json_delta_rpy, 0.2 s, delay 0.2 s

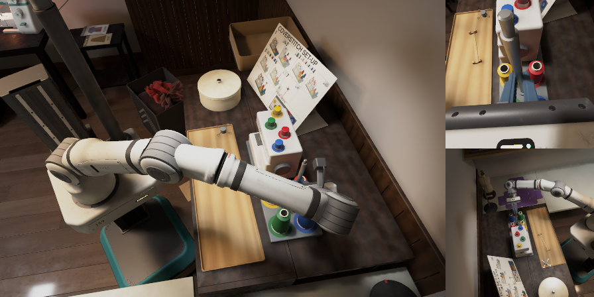R 513 500 1079, -63 32 -71, 45 89 0, 10. Base. Camera 721 135 1762, -52 31 -80, 57 82 -5

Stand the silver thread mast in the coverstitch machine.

{"arm": {"position": {"x": -0.3, "y": 0.7, "z": -3.7}, "grip": 0.00}}
